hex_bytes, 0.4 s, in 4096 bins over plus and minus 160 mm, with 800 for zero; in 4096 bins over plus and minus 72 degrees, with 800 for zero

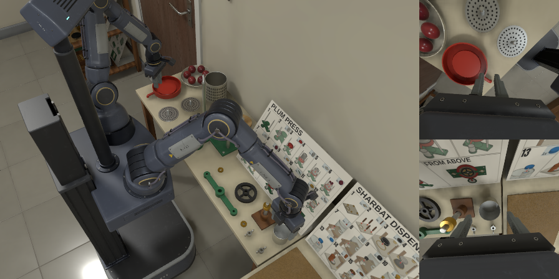R 242 1143 545, -1 100 0, 52 0 -85, 80. L -249 1125 1255, 0 100 -1, -41 -1 -91, 22. Base. Camera 1236, -1 78 63, 100 1 0

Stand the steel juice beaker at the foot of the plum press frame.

80F7FC87D80080080045D7897CA9F680380988DCC2800800800
